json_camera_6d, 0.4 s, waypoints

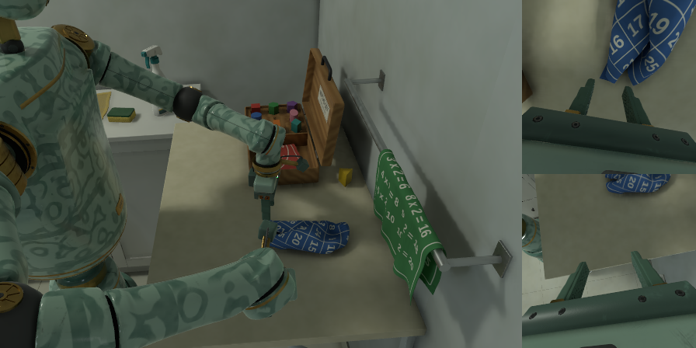R -3 205 768, -1 30 95, 100 -7 3, 69. L 18 88 1117, 2 80 59, -18 59 -79, 46. Base. Camera 805, -4 -80 -60
{"right": {"position": [-0.003, 0.205, 0.768], "rotation": [-0.076, -0.951, 0.301, 0.997, -0.070, 0.030], "gripper": 0.069}, "left": {"position": [0.018, 0.088, 1.117], "rotation": [0.983, 0.088, -0.161, -0.182, 0.588, -0.788], "gripper": 0.046}, "base": [0.000, 0.000, 0.000]}

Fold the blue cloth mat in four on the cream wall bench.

{"right": {"position": [-0.003, 0.204, 0.768], "rotation": [-0.076, -0.951, 0.301, 0.997, -0.070, 0.030], "gripper": 0.069}, "left": {"position": [0.023, 0.128, 1.145], "rotation": [0.980, 0.091, -0.177, -0.196, 0.589, -0.784], "gripper": 0.049}, "base": [0.000, 0.000, 0.000]}
